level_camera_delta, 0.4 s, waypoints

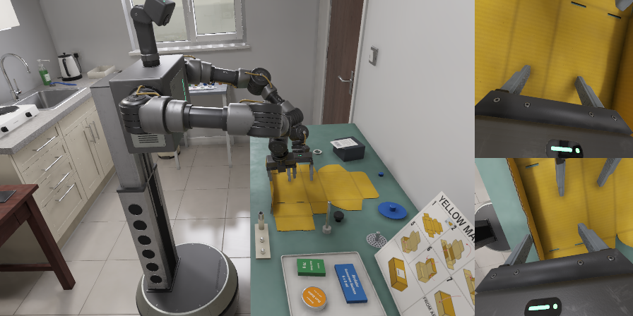R 143 737 1095, 11 96 27, 99 -10 -4, 90. L 237 811 1182, -1 86 -51, -100 0 3, 88. Base. Camera 829, -3 50 87, 100 7 0

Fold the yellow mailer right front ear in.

R443484472495500494499 L495515500501501500502 B500500500
